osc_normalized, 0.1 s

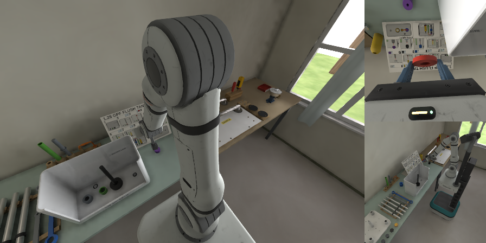R 509 34 311, 71 4 -71, -7 100 0, 56. Base. Head -32 45. Camera -7 107 848, 60 -37 -71, -53 -85 0

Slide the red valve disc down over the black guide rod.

[-0.036, 0.141, 0.033, 0.005, 0.002, 0.086, 0.06, 0.000, 0.000, 0.000, 0.000, 0.000]
